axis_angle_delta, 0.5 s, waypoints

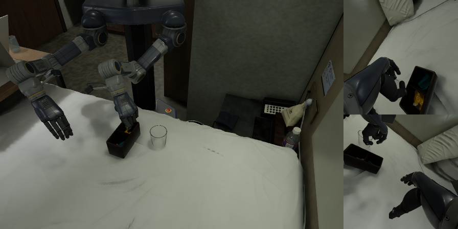R 649 -253 825, 0 0 -100, 67 74 0, 96, tips 15 -10 124, 21 103 125, 4 104 125, -13 103 122, -28 102 103. L 611 -11 789, -1 3 -100, -87 -50 0, 10, tips 18 -29 107, 17 -65 108, 6 -43 74, -10 -40 66, -21 -39 59. Base. Camera 1294 149 1481, -73 3 -68, 3 100 1

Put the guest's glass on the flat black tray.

right position: 0.0 0.0 0.0; thumb: 0.0 -0.1 -0.1; index: 0.0 0.0 0.0; middle: 0.0 0.0 0.1; ring: 0.0 0.0 0.0; little: 0.0 0.0 0.0
left position: -4.6 14.4 0.1; rotation: -0.48 -0.30 0.83 2.8; thumb: 0.0 0.0 0.0; index: 0.0 0.0 0.0; middle: 0.0 0.0 0.0; ring: 0.0 0.0 0.0; little: 0.1 0.0 0.0
base: 0.0 0.0 0.0
